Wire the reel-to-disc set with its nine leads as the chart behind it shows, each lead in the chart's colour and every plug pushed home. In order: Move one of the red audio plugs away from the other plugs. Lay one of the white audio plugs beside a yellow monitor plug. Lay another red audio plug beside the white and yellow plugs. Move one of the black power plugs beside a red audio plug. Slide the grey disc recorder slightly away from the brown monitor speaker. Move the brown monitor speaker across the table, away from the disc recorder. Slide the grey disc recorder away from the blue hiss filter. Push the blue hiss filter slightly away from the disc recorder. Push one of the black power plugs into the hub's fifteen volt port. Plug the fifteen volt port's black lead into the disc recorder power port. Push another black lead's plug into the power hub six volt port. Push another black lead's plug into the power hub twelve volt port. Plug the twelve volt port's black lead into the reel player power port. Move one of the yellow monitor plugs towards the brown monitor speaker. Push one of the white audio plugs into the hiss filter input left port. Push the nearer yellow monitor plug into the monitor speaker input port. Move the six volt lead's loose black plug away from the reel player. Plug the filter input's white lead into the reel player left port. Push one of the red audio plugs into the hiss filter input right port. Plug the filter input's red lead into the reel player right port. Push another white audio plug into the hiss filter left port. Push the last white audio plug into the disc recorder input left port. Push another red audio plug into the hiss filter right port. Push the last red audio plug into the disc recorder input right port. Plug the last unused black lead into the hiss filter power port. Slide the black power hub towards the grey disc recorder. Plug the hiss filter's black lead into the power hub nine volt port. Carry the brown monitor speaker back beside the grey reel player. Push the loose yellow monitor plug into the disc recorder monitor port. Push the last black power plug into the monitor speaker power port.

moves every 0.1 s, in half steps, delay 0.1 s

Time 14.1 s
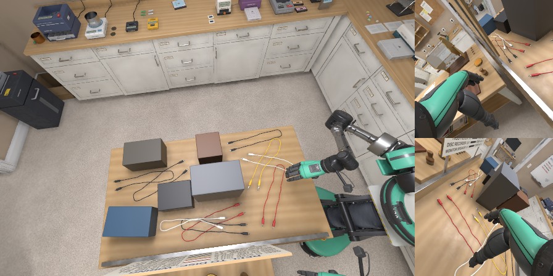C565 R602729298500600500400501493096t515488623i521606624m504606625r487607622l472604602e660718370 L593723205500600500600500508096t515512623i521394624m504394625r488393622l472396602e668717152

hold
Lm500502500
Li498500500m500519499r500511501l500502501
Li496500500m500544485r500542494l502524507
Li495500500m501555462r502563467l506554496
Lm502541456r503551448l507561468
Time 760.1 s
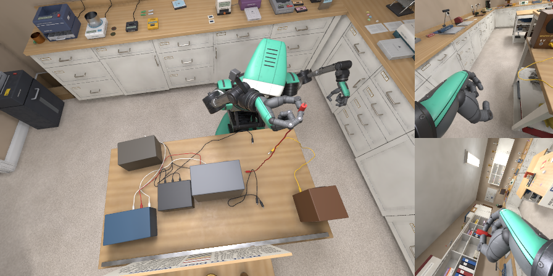C565 R557601311588456482481502402001t518535606i519557607m506545563r490543556l478542551e499693387 L683748418463587467435501576017t517476607i517431608m506457574r490460566l478461560e666775498

R495474513498510495500
R492454526498516490500
R489440535496520486500
R488432538495524483500t502512494i502489493
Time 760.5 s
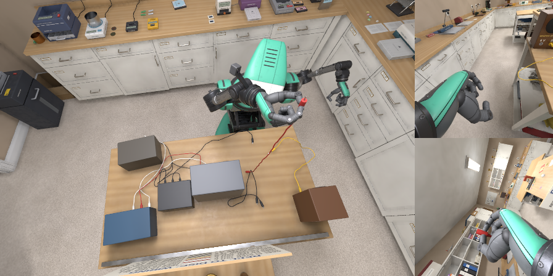C565 R556596313585453477475502403001t518535606i519557607m506545563r490543556l478542551e501690389 L683748418463587467435501576017t517476607i517431608m506457574r490460566l478461560e666775498

R489434535495524483500t502511495i502490494
R491448528496520486500t503513493i503488492
R493466518497514493500t503516491i503485490
R495482509498506496500t502515492i503486491
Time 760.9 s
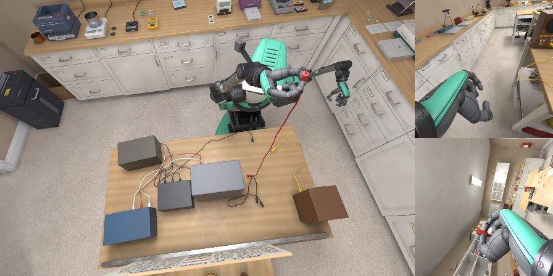C565 R554583320575443466460502408001t518535606i519557607m506545563r490543556l478542551e509684397 L683748418463587467435501576017t517476607i517431608m506457574r490460566l478461560e666775498

Rt501511495i502490494m500500499l500500499
R498498501499500498500
hold
hold
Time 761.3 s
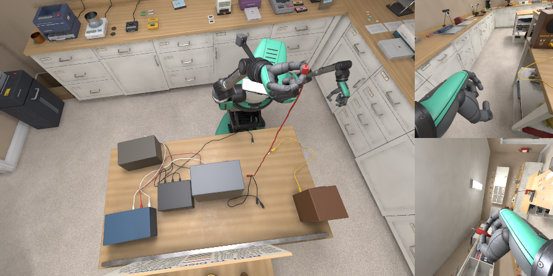C565 R553581321573442465458501409001t519535606i519557607m506545562r490543556l478542550e512683398 L683748418463587467435501576017t517476607i517431608m506457574r490460566l478461560e666775498

hold
hold
hold
hold
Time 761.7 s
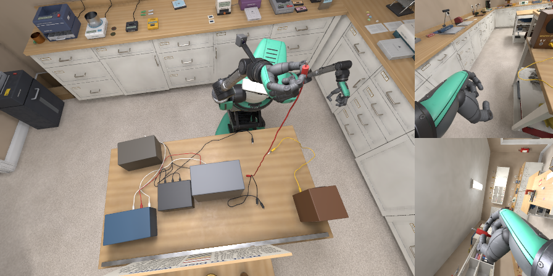C565 R553581321573441465458501409001t519535606i519557607m506545562r490543556l478542550e511683398 L683748418463587467435501576017t517476607i517431608m506457574r490460566l478461560e666775498

hold
hold
hold
hold
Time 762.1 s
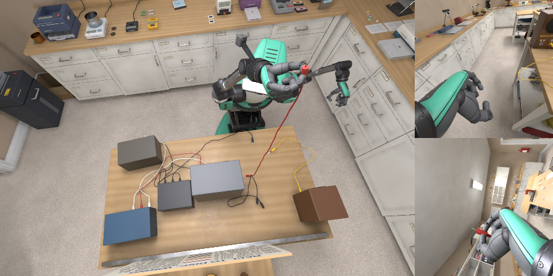C565 R553581321573441465458501409001t519535606i519557607m506545562r490543556l478542550e511683398 L683748418463587467435501576017t517476607i517431608m506457574r490460566l478461560e666775498

hold
hold
L495498498500506500500
L487496495498514501500
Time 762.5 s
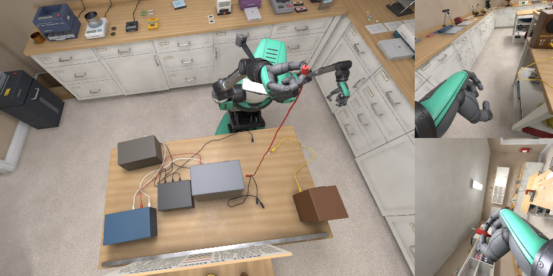C565 R553581321573441465458501409001t519535606i519557607m506545562r490543556l478542550e511683398 L682748418463587467435501576017t517476607i517431608m506457574r490460566l478461560e666775498

L477492493499522503500
L469490489500530504500
L466490487498536505500
L465490485498538505500
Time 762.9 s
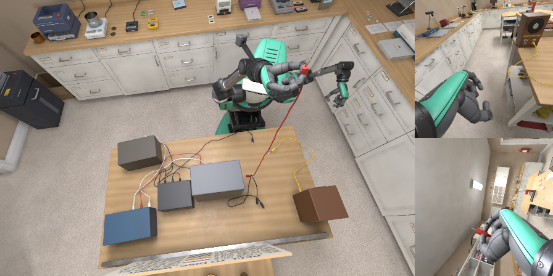C565 R553581321573441465458501409001t519535606i519557607m506545562r490543556l478542550e511683398 L677746416456586474449500586017t517476607i517431608m506457574r490460566l478461560e668774496

L463490486498538505500
L463490486500536504500e520476491
L463488486500536504500
L463488486500538504500
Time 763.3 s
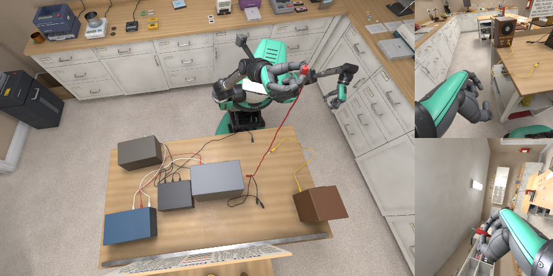C565 R553581321573441465458501409001t519535606i519557607m506545562r490543556l478542550e512683398 L669744413448584486474500597017t517476607i517431608m506457574r490460566l478461560e673771493

L464490487501536506500
L467490488501534506500
L474492490500526504500
L483494492499518503500
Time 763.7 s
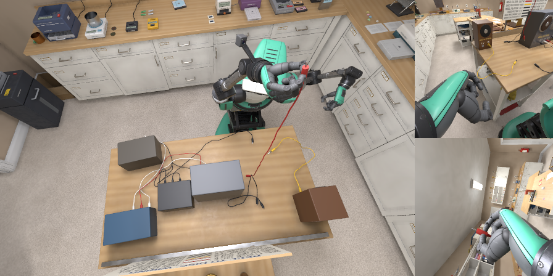C565 R553581321573441465458501409001t519535606i519557607m506545562r490543556l478542550e512683398 L661742410443582501501500600017t517476607i517431608m506457574r490460566l478461560e679766488

L492496497
hold
L498500501500500500500
hold
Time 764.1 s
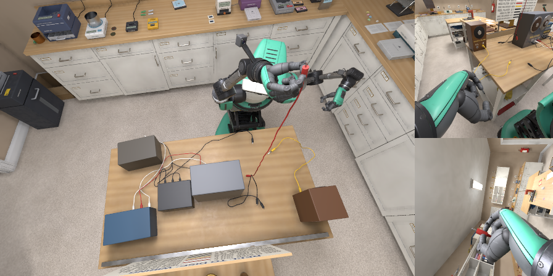C565 R553581321573441465458501409001t519535606i519557607m506545562r490543556l478542550e512683398 L660741410443582503505500600017t517476607i517431608m506457574r490460566l478461560e680766487

hold
hold
hold
R499498512500498500500
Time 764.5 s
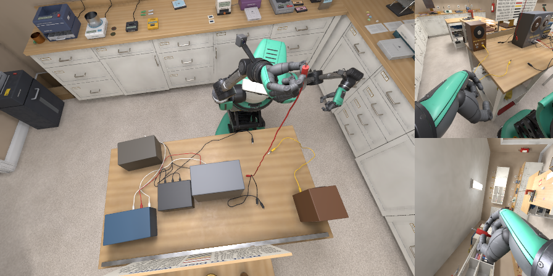C565 R553581321573441465458501409001t519535606i519557607m506545562r490543556l478542550e512683398 L660741410443582503505500600017t517476607i517431608m506457574r490460566l478461560e680766487

R498496525500496500500t500510495i502489493m500500501l500500501
R495496544501494502500
R495496559501492502500
R493496569501490502500t501512494i503488492l501500500e446510495
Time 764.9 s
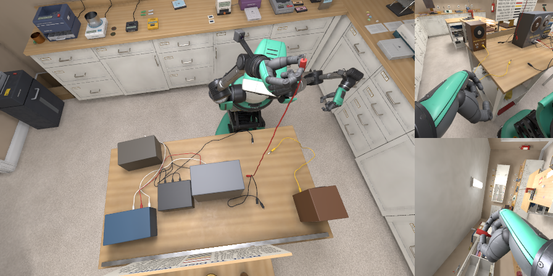C565 R552580327574442467461502408001t518535606i519557607m506545563r490543556l478542551e506683398 L660741410443582503505500600017t517476607i517431608m506457574r490460566l478461560e680766487

R495496572499490503500t501514493i503486491e458514490
R494496570499490503500t502517491i504484489e469514489
R496494570499490503500t502519489i504482487e478512490
R494494570499490503500t503521487i505480485e485510491
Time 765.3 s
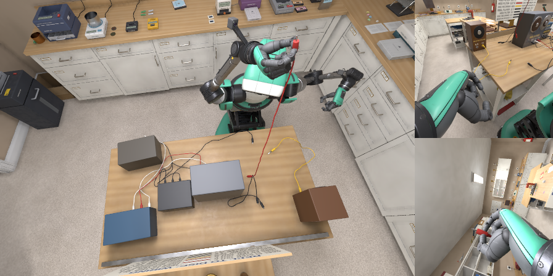C565 R551580342577443472467501406001t518535606i519557607m506545563r490543556l478542551e496685397 L660741410443582503505500600017t517476607i517431608m506457574r490460566l478461560e680766487

R495494572499488503500t503523485i506478483e492508491
R495496568501488502500i505478483e498508490
R496494570498490501500e497502497
R495494568498490501500
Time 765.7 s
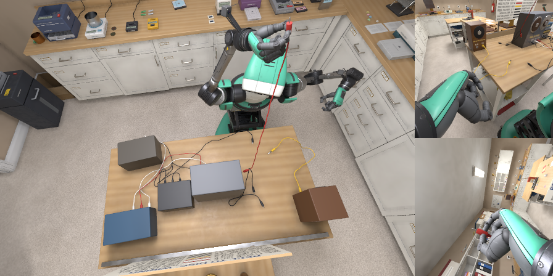C565 R550579357580444478474501403000t518536606i519557608m506545563r490543556l478542551e494687395 L660741410443582503505500600017t517476607i517431608m506457574r490460566l478461560e680765487

R494494566498490501500
R496494552501492502500
R498498536501494502500t502519488i505481485m500500499
R499498518t501515492i503484489m500500498r500501499l500501499
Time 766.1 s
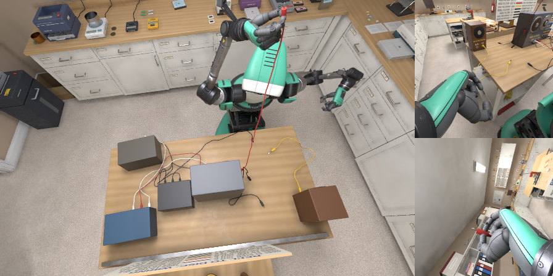C565 R549578369581444483480500402000t518536606i519557608m506545563r490543556l478542551e493687397 L660741410443582503505500600017t517476607i517431608m506457574r490460566l478461560e680766487

Rt501510495i503488492
Rt500509495i502489493r500500499
Rm500500501
R501500502
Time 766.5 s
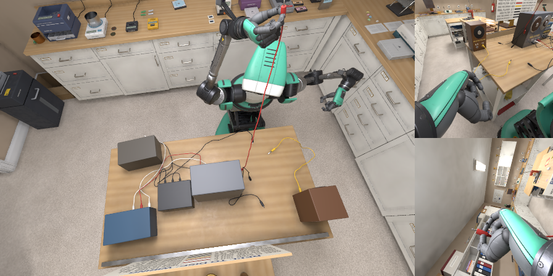C565 R549578370582444484481500402001t517535606i519557607m506545561r490544555l478543550e492686397 L660741410443582503505500600017t517476607i517431608m506457574r490460566l478461560e680766487

hold
hold
hold
hold
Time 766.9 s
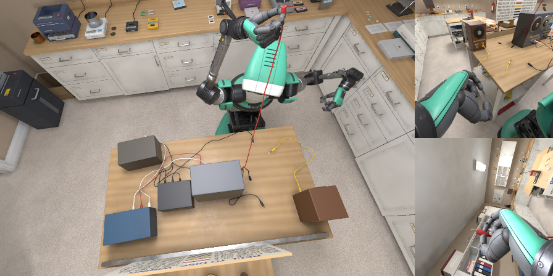C565 R549578371582444484481500402001t517535606i519556607m506545562r490544555l478543550e492687397 L660741410443582503505500600017t517476607i517431608m506457574r490460566l478461560e680766487

Rt501510495r500500501l501499501
hold
hold
hold
hold
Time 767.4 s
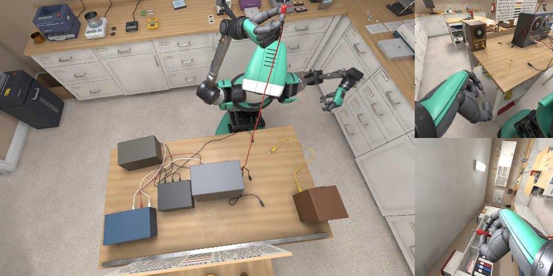C565 R549578371582444484481500402001t517535606i519556607m506545562r490544556l478542551e492687397 L660741410443582503505500600017t517476607i517431608m506457574r490460566l478461560e680766487

hold
hold
hold
R511500500
R524500496
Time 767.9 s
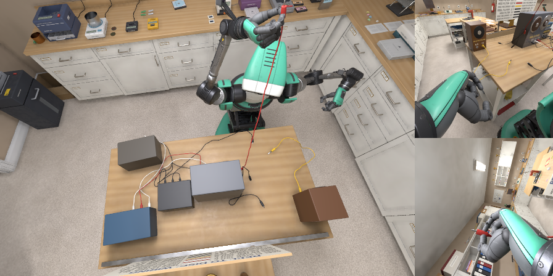C565 R549578371582444484481500402001t517535606i519556607m506545562r490544556l478542551e492687397 L660741410443582503505500600017t517476607i517431608m506457574r490460566l478461560e680766487

R542502492499498503500e529498492
R555504491500498504500e539498489
R562506488502498504500e541496493
R565504489502498504500e536494497
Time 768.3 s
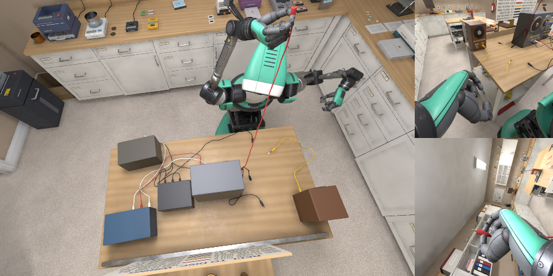C565 R558579369583446485482500402001t517535606i519556607m506545562r490544556l478542551e499686395 L660741410443582503505500600017t517476607i517431608m506457574r490460566l478461560e680766487

R565504489502498504500e536492502
R566504491501498502500
R565506489501498502500
R565506489500498504500t502513494i503487492
